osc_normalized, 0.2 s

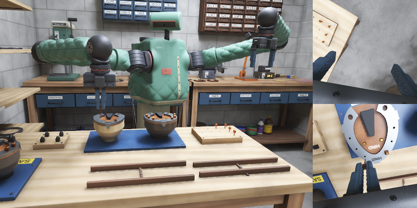R 671 -595 991, -2 -1 -100, 28 96 -2, 8. L 734 147 1141, 0 0 -100, 0 100 0, 110. Base. Camera 1478 -758 1198, -87 42 -24, 43 90 2

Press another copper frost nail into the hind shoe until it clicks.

[0.002, -0.010, -0.006, 0.000, 0.000, 0.000, 1.00, 0.002, 0.002, -0.002, 0.000, 0.000, 0.000, -1.00, 0.000, 0.000, 0.000]
